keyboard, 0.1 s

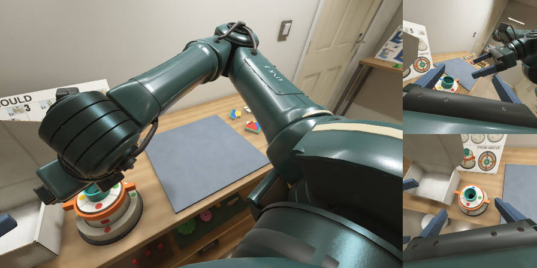R -200 265 207, -49 78 39, 62 -1 79, 110. L -297 238 129, 57 7 82, 81 -18 -55, 110. Base. Camera 516, 0 64 77, 100 0 0

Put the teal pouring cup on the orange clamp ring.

esc
